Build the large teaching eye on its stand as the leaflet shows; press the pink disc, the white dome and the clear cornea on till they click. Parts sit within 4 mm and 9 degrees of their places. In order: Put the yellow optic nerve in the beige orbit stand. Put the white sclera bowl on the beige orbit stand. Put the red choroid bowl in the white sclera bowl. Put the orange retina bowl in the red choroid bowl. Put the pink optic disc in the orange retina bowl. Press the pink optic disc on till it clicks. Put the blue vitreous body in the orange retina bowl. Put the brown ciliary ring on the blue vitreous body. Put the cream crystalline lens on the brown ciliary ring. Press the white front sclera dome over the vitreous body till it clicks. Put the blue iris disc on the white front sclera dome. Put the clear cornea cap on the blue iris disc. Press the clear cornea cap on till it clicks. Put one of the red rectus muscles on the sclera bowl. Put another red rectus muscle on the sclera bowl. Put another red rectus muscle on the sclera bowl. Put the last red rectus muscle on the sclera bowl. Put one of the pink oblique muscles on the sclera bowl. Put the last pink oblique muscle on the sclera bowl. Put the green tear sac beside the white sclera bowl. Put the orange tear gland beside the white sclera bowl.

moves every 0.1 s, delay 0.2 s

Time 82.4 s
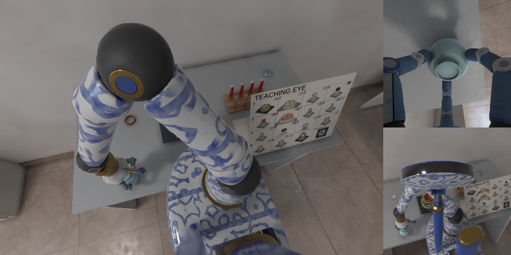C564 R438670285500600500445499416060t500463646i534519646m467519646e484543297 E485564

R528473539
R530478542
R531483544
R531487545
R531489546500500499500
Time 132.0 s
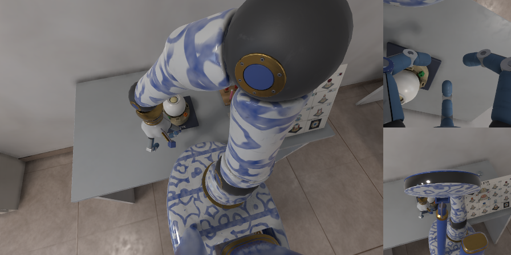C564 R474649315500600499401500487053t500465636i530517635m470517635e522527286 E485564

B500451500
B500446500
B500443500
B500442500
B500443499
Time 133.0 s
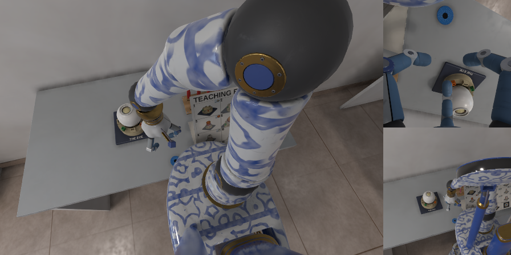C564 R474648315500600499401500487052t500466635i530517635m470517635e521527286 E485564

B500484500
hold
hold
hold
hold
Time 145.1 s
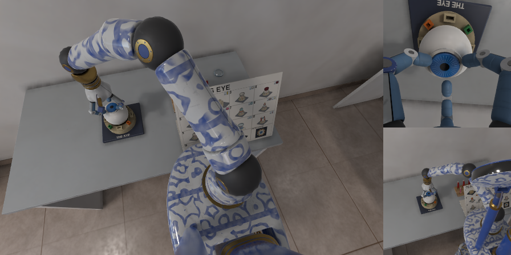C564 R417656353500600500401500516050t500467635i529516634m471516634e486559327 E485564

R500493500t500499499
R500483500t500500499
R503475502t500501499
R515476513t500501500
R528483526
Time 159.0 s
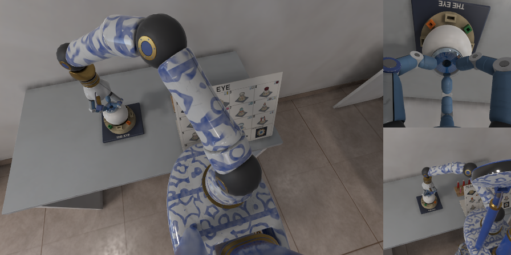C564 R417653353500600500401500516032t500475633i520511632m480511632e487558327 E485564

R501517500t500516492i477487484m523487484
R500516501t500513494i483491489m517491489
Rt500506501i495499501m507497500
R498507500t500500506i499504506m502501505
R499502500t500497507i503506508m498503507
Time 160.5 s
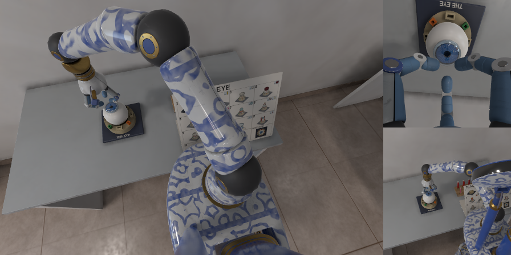C564 R417644353500600500401500516027t500478633i519510632m482510632e489555325 E485564

Rt500490508i509505508m491505508
Rt500471515i526515516m474515516
Rt500455514i542525514m457525514
Rt500452506i542524507m458524507
Rt500467499i529517499m470517499
Rt500483497i514508497m486508497
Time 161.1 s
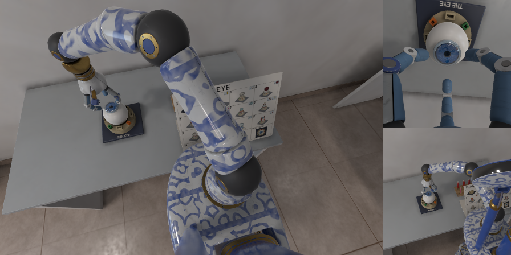C564 R417644353500600500401500516080t500452648i542524648m459524648e489555325 E485564

hold
hold
hold
R506497503500503500500t500508500i497498500m503498500
R514494508499507500500t500513500i492495500m508495500
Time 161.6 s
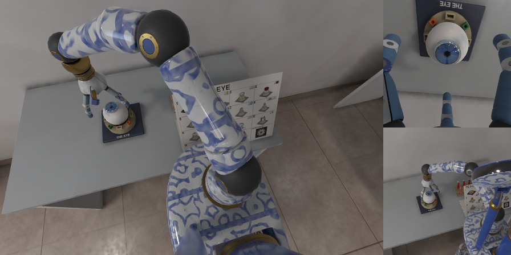C564 R417644353500600500401500516142t500418646i570541647m429541647e489555325 E485564

R524491514499512500500t500512500i490494500m510494500
R533489519499517499500t500509500i491495500m509495500
R541488523498521499500t500506500i491495500m509495500
R546489526498524499500i491495500m509495500
R549492528498525499500t500504500i491495500m509495500
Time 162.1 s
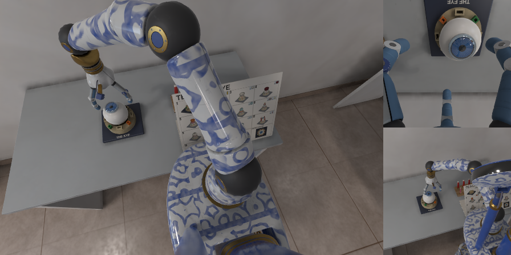C564 R426641358500600499405500531122t500432647i560535647m439535647e495551325 E485564

R549495528498526498500t500505500i491495500m509495500
R549501528497526498500t500507500i490495500m509495500
R548507527497525498500t500508500i490495500m509495500
R547515527498524497500t500508500i490494500m510495500
R545521526499523497500t500508500i490494500m510494500
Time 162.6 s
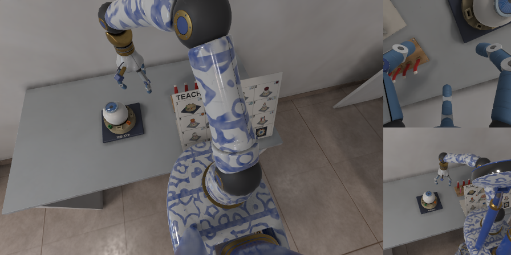C564 R451638372501600495428504570097t500440647i547527647m452527647e507546325 E485564

R542527524499522497500t500508500i490494500m510494500
R540531522499520497500t500508500i489494500m511494500
R534533519499517498500t500510500i489494500m511494500
R527532515499514498500t500512500i489493500m511493500
R517526510500509499500t500512500i489494500m511493500
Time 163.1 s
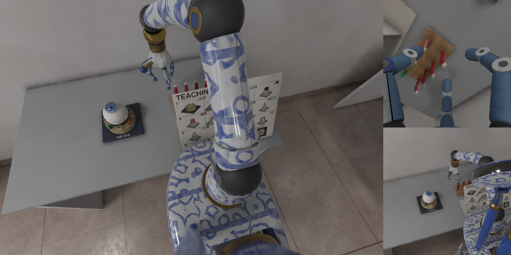C564 R474650385502600491462509592067t500452647i533519647m466519647e513549332 E485564

R508519505t500512500i495497500m506497500
R502510501501501500500t500513499i496497499m505497499
Rt500507500
Rt500508497i486492494m514492494
Rt500501500i499500500m501499500
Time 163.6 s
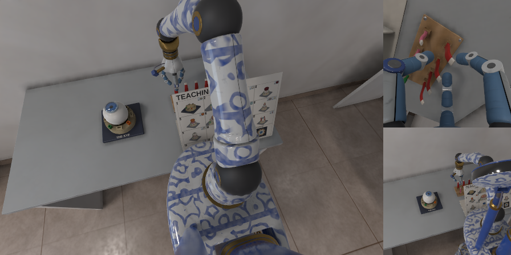C564 R482662390502599490476510597036t500470647i521512647m479512647e514554337 E485564

R500500499t500503499i497499499m503498499
R501506496499499499500t500512496i489494494m512493494
R503513494t500500501i504502501m497502501
R502518495t500499501i501500501m499501501
R501518498t500495503i509505504m490506504
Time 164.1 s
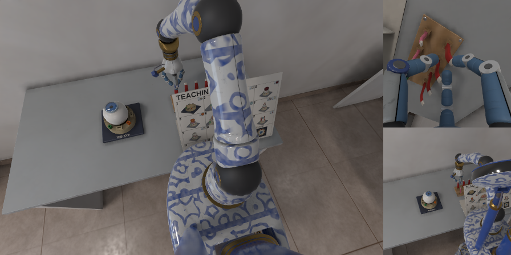C564 R482663389503599490476511596019t500479645i514508644m487507644e514555337 E485564

R500512499i505503502
Re503502503
hold
hold
Rt500502501i498499501m502499501
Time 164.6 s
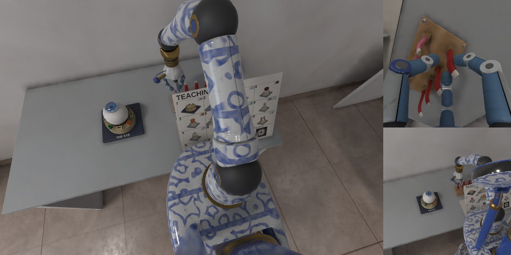C564 R483670388503599489475511596027t500478647i518510646m482510646e514557339 E485564

hold
Rt500502500
Rt500503500i498499500m502499500
Ri498499500m502499500
Rt500503500m502499500
Rt500503500i498499500m502499500
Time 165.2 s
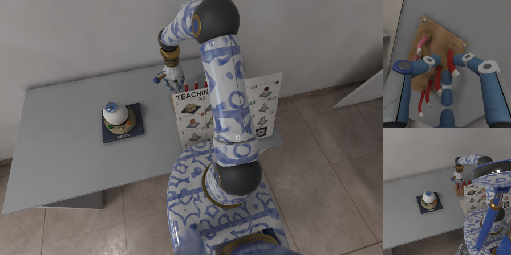C564 R483670388503599489475511596023t500480647i517510647m483510647e514557340 E485564

Ri498499500m502499500
Rt500503500m502499500
Rt500503500i498499500m502499500
hold
Rt500503500m502499500
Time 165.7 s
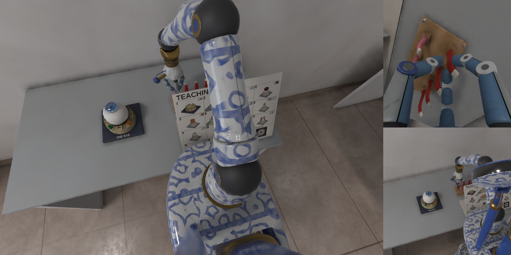C564 R483670388503599489475511596017t500485647i515508647m485508647e514557340 E485564

Rt500503500
Rt500503500
R500499500t500504499m502500500
R500496500
R500491500
R500488500
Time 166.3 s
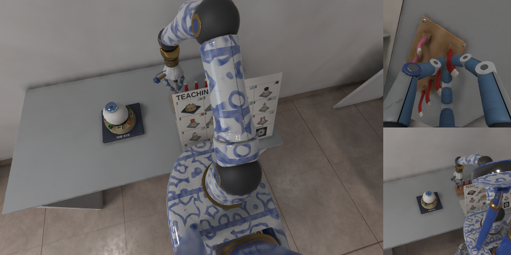C564 R483670388503599489475511596013t500490647i515508648m486508648e514557340 E485564

R499486499500499500500
R494481496500493501500
R487476491501486501500
R477476484501476502500
R469478478501467503500
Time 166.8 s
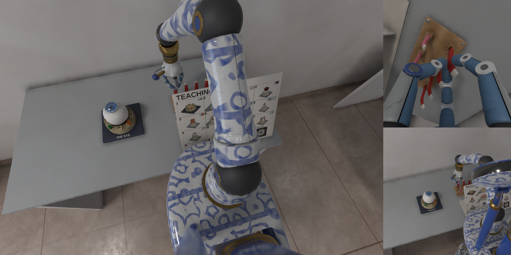C564 R482663387503599490472511595012t500492646i515508648m486508648e515554337 E485564

R465481475501461503500
R463482474501460502500
R463482474501460501500
R463483474501460501500
R463483474501461501500
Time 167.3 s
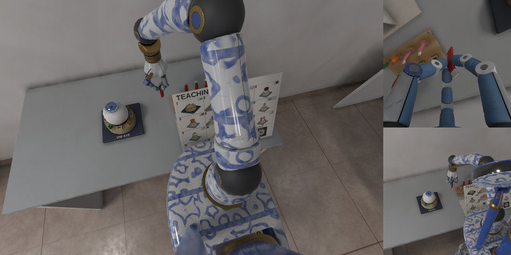C564 R466652376504600494424506564012t500492646i515508648m486508648e512548330 E485564

R463483474501461501500
R463484474500460500500
R464489475500463500500
R468508482500475500500
R474527489500489500500
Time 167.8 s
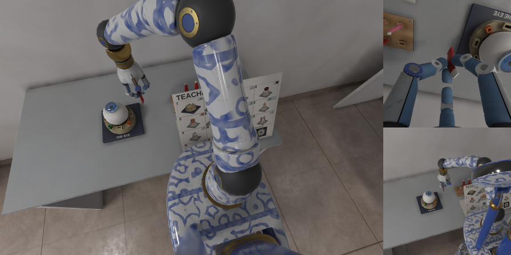C564 R447643363505600500400505498012t500492646i515508648m486508648e507546325 E485564

R480532494500497500500
R485526496
R493515497
R498506499
hold
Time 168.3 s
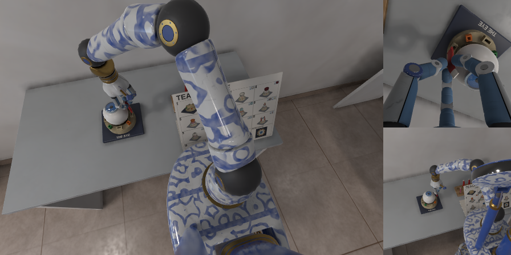C564 R434653357505600501403505474012t500492646i515508648m486508648e498553328 E485564

hold
R499501499502500502500e504499500
R498503498503499504500
hold
R500502500501500501500
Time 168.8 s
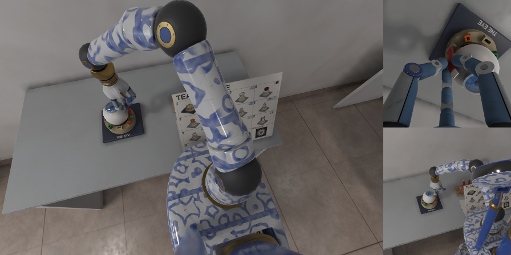C564 R433655357504600502403504475012t500492646i515508648m486508648e497553329 E485564

R500502501
R500503500
R500504500
R500506500
R500506500
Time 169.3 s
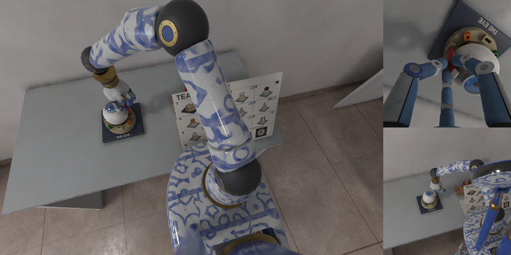C564 R433656356501600504403503474012t500492646i515508648m486508648e498553329 E485564

R500505500
R500503500
R500502500
hold
hold
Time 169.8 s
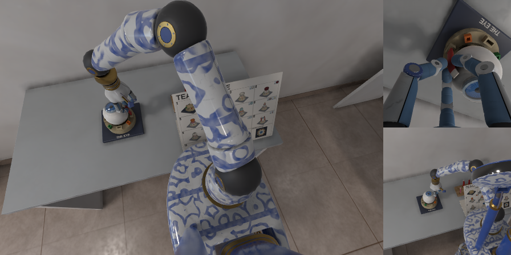C564 R433659356501600504403503474012t500492646i515508648m486508648e497554329 E485564

hold
Ri499500500m501500500
Ri499500500m501500500
Rt500499500i501501500m499501500
Rt500498500i502501500m498501500
Rt500497500i503501500m497501500
Rt500495500i503502499m497502499
Rt500490500i504503499m496502499
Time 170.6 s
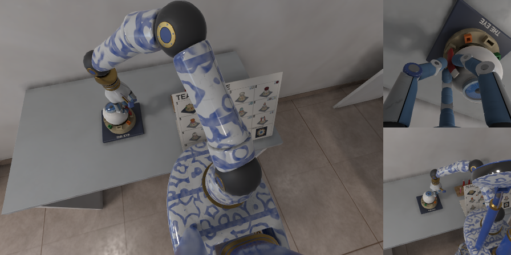C564 R433659356501600504403503474013t500491646i516509648m485508649e497554329 E485564

Ri502502499m499501498
Ri500500499
hold
R501500500i498499500
hold
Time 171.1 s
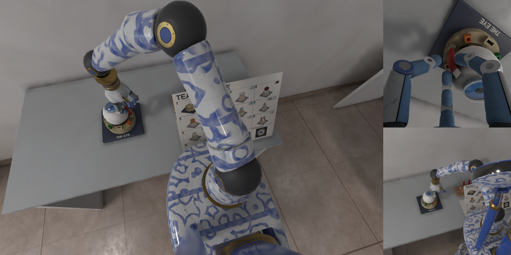C564 R433659356501600504403503474025t500481646i519511647m482510647e497554329 E485564

hold
R502499501
R504497501
R506494501
R510488502
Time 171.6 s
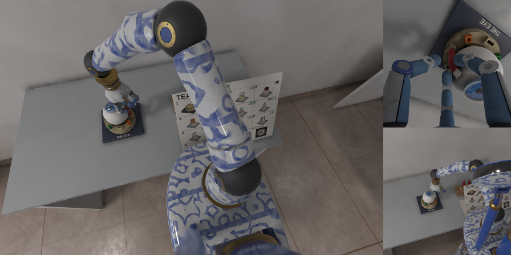C564 R433659357501600504403503474024t500480646i517510647m482510646e497554329 E485564

R515481504
R522477509500506500500
R531479515499518500500
R538486522497529501500
R544496526497535501500
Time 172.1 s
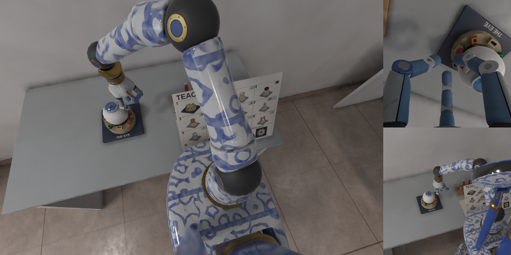C564 R440652359501600505403502477024t500480646i517510647m482510646e503549327 E485564

R546503528497537500500
R546506528497538499500
R547506528497538499500
R547506528498538498500
R547506528498538498500
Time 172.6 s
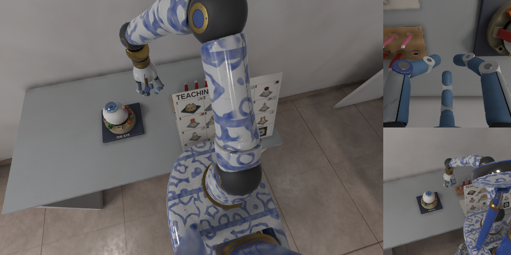C564 R462650371501600499407502537024t500480646i517510647m482510646e513545327 E485564

R546508528498538497500
R545511527498536497500
R541516525498533497500
R532519519498525498500
R519520511499515498500
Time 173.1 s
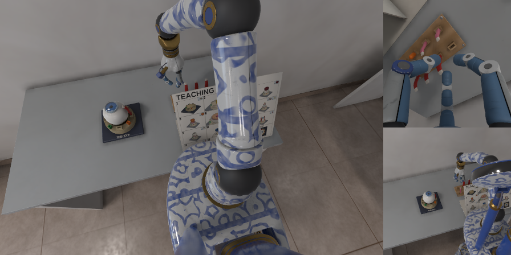C564 R486654386502600493451507587024t500480646i517510647m482510646e520547331 E485564

R509515505500507499500
hold
hold
hold
hold
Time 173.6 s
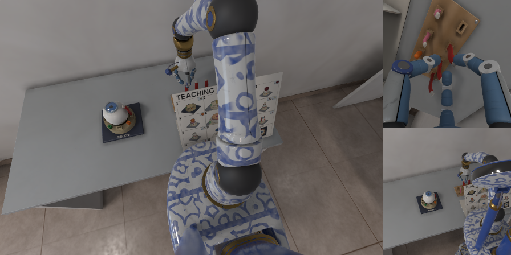C564 R495662391502599490476510596024t500480646i517510647m482510646e521553337 E485564

R500507500t500498500i502501500m499501500
R500515499500499499500
R500519499
R499517500
R500511500
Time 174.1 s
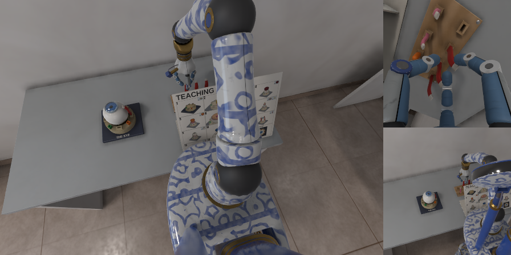C564 R495666391503599490475510596027t500479646i519511647m482511646e521554338 E485564

Re503502503
hold
hold
Rt500502501i498499501m502499501
hold
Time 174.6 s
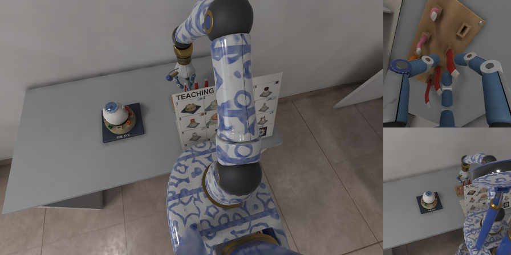C564 R495670391503599490475510596028t500478646i519511647m481511646e521556340 E485564

R500499500
Rt500503500i498499500m502499500
Rt500503500i498499500m502499500
hold
Rt500503500i498499500m502499500
Rt500503500i498499500m502499500
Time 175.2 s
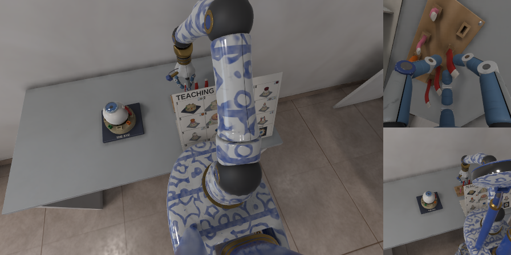C564 R495670391503599490475510596020t500483647i516509648m484509647e521556340 E485564

Ri498499500m502499500
Rt500503500i498499500m502499500
Rt500503500
Ri498499500m502499500
Rt500503500
R500496500t500504499
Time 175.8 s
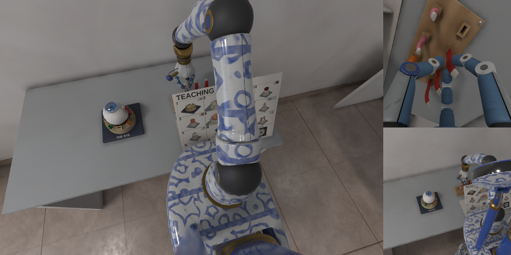C564 R495670391503599490475510596015t500487647i515508648m486508648e521556340 E485564

R500491500
R500488500i498500500
R499486499500501500500
R494480497500503500500
R486473494500506500500
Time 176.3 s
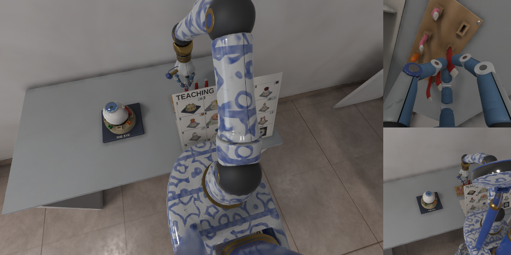C564 R495666391503599490475510596012t500491646i515508649m486508648e521555339 E485564

R474467488501511499500
R463465483501516499500
R455464480501520499500
R453464479501521499500
R452465478502521499500
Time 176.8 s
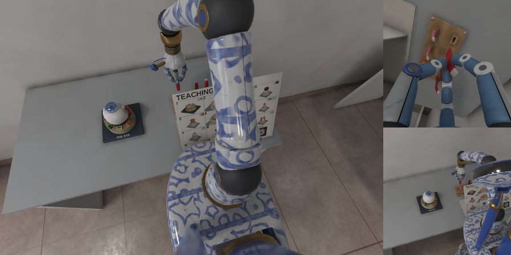C564 R483651385502600491493509599012t500491646i515508649m486508648e517548331 E485564

R451466478502522499500
R450468478501522499500
R450471477501523500500
R448473477501523500500
R447476476501524500500
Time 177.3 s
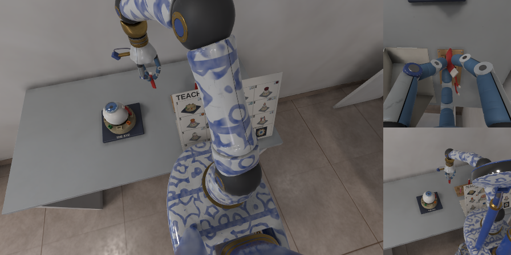C564 R457633374501600493532506594012t500491646i515508649m486508648e506542320 E485564

R445481476501525500500
R444485475502525500500
R444490474502525500500
R443494474501526501500
R443498474501526501500
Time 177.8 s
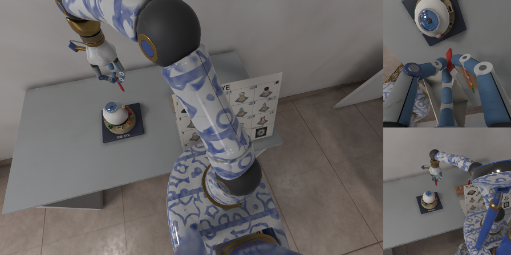C564 R429622362499600496569503572012t500491646i515508649m486508648e493545314 E485564

R443504475501525501500
R446515476501524501500
R453528479501521501500
R470544487501514501500
R489554495
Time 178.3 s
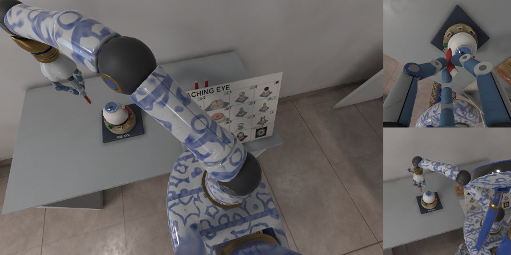C564 R400626349498600498594503535012t500491646i515508649m486508648e474557311 E485564

R508552502500502501500e502502506
R518543505e509494508
R519532505
R515523504
R508513503
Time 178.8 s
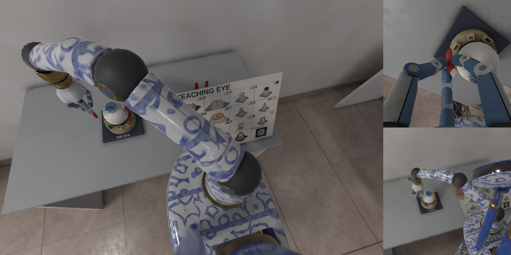C564 R399650347497600498597503526012t500491646i515508649m486508648e469564311 E485564

R503505501
R501501500
R500500500
hold
hold
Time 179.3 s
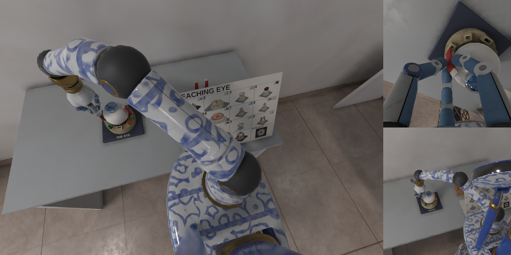C564 R402655348497600499596504526012t500491646i515508649m486508648e471563313 E485564

R501500500501499501500
R502501500502498501500
R503501501503498502500
R503502501503498502500
hold
